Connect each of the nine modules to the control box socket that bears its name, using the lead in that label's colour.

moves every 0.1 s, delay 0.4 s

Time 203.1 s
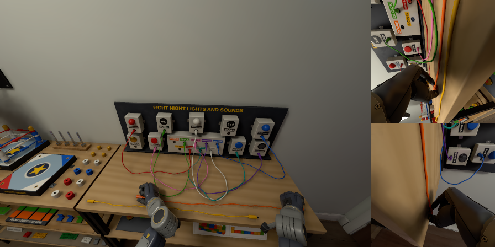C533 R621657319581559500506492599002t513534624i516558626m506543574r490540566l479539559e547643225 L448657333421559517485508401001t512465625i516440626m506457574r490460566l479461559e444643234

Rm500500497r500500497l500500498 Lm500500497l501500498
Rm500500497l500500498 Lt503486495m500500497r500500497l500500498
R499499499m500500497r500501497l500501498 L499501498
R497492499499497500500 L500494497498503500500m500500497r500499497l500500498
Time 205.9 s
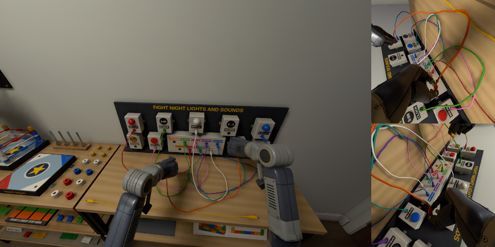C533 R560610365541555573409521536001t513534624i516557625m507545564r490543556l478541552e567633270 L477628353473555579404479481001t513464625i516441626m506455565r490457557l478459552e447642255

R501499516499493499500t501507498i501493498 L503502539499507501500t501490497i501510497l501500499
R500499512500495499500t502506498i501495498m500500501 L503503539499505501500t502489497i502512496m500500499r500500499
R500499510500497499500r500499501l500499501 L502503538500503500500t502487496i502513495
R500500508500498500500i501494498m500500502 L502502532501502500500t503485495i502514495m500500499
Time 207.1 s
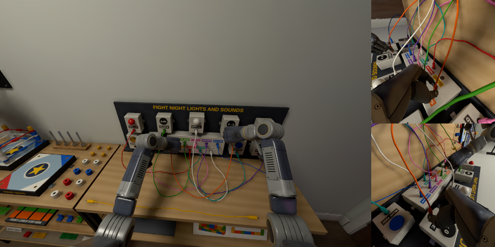C533 R558610384522557579404526508002t514534624i516558625m507545565r490542557l478541552e572619285 L482631391491557582404474508001t513464624i516442626m507455563r490457556l478458551e446628288

R500499504m500500498l500501499 L502500503m500500499r500499499l500499499
R500499503499500500500t502510497i502490496 L500499503
R500499503 L499499503t502488496i501511496
R500499503 L500499503
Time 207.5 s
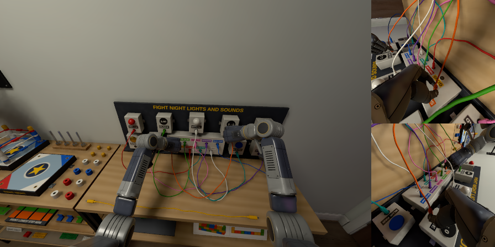C533 R558610385521559578404526507001t513534624i516557625m507545564r490542557l478541552e572618286 L482632391491557581404474507001t513464624i516441626m507455564r490458557l478459552e446628288

R499499503 L501499504
R499499504 L501499505t502487496i502512496
R502500505 L498499506t501485495i502514495
R504500505t500512497i501490497r499500499 L496499507t501482494i502516494
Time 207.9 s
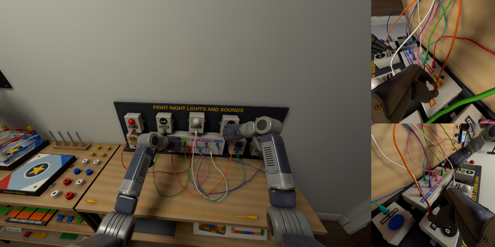C533 R558610387521561577404526506001t513534624i516557625m507545563r490543557l478542551e572616288 L483632393490558581404474507001t513464625i516442626m507455563r490457556l478458551e446627290

R503500505501500500500t501514496i502488496 L497500508t501480493i503519493
R501501505t501516495i502485495 L499500508501499500500t501478491i504521491
R500501505t501517494i503482493 L500499506t501477491i503523490
Rt501520493i503480492
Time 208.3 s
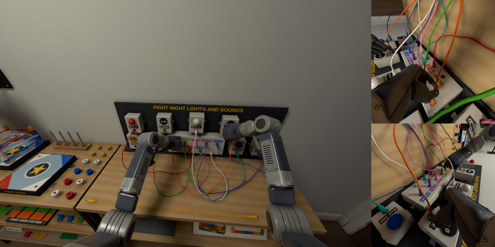C533 R559610389521561577404526506001t514534624i516557625m507545563r490543556l478542551e573614290 L483632395490558581404474507000t515464625i516442626m507455563r490457556l478458551e447626292

Rt501522491i503479490 Lt506478491
Lt510478492
hold
Rt503521492 Lt507477491i503519492
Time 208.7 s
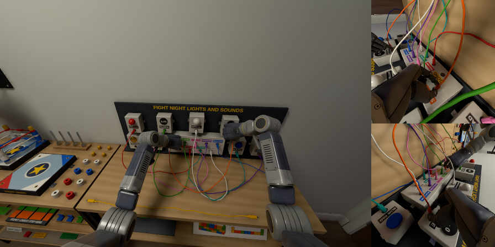C533 R559610390521560577404526506000t514535624i519556625m507545563r489543556l478542551e573614291 L482632396489557581404474506000t509462624i519444625m507455563r490457556l478458551e447625293

Lt504487495i502510496
Lt502493498i498505498m500500501r500501501l501501501
L499502499t502498499i495501499m500501503r500501502l501501502
L500499492t502502502i497498502m500501511r500503510l501503509
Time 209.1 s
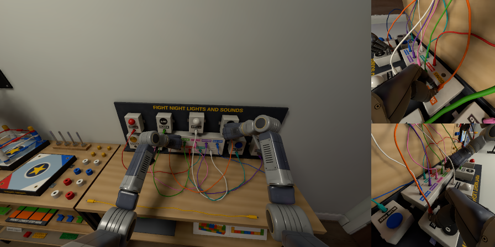C533 R559610390521560577404526506000t513536624i516557625m507545563r489543556l478542551e572614290 L483631397489557582404474506000t514457623i520449624m507455563r490457556l478458551e447625293

L500499485499501500500t503500502i499500502
L499500486i500502500
L499500492t502493498i501508497r500500501l500500501
Lt503486495i503514495m500500497r500500497l501500497
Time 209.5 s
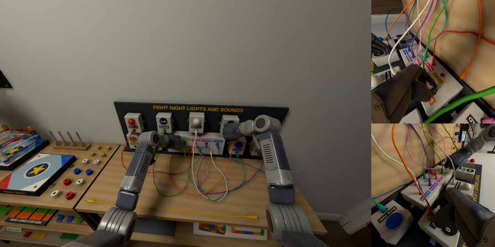C533 R559610390521560577404526506000t513535624i516556625m507545563r489543556l478542551e572614290 L483632395489557581404474506000t512458623i517447625m507457568r490459560l478460554e447626291

L500500498t503484494i503516494
L500500499t502494498i500507498m500500497r500500497l501499497
Lt502497499i499504499m500500497r500500497l501499497
R500499499 Lm500500497
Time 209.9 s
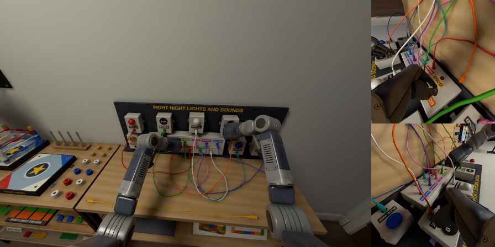C533 R559610390521560577404526506000t513535624i516556625m507545563r489543556l478542551e572614290 L482632391490558581404474507000t514457624i517448626m507456573r490460565l479461559e446627289

Li501504499r500499498l500499499
Lt501496498i500503499r500499500
L500499498m500500501l500500501
Li500503499
hold
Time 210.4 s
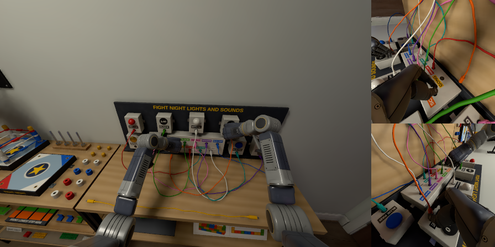C533 R559610389521560577404526506000t513535624i516556625m507545563r489543556l478542551e572614290 L482632391490558581404474507000t514459625i517448626m507456568r490460561l479460555e446627289

hold
hold
Li501501499
Ri504480491 Lt502495498
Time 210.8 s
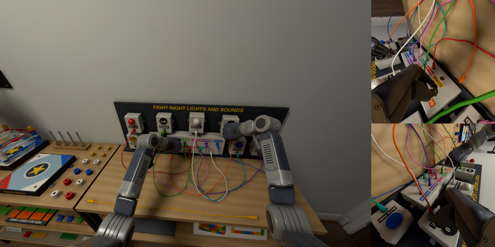C533 R559610389521560577404526507000t513535624i516557625m507545563r489543556l478542551e572614289 L483632391490558581404474507000t513460624i518450625m507456569r490459561l479460555e446628289

R499499499t503519493i503481492 Lt501498499i500499500m500500501r500500501
R499499497499500500500t502517494i503483494 Lt501504499i499492501m500500503r500500502l500500502
Rt501508498i501492498 Lt501510500i498485501m500500505r500499503l500500503
Rt500499500i500500499 Lt501510500i499485501r500499503l500500502
Rt501498500i500501499 Li499491499r500500502l500500502
R499499498t501498500i500502500 Lt500502500
Rt501498500i500503500 Lr500501501l500501501
Rt500498500 Li499500500
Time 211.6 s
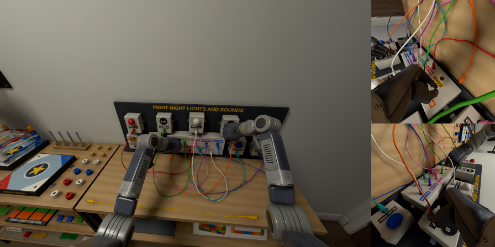C533 R559610389521561577404526506001t512535624i516557626m507545563r489543556l478542551e572614289 L482632391490558581404474507000t514465624i517444627m507456572r490459563l479460557e446628288

Rm500500501r500500501
Rt501499500m500500502r500500503l500500503 Lt500499500
R500501494506498500500i499501500m500499507r500499504l501498505 Lt501499500
R500503488514497499500m500499505r500498507l501498506
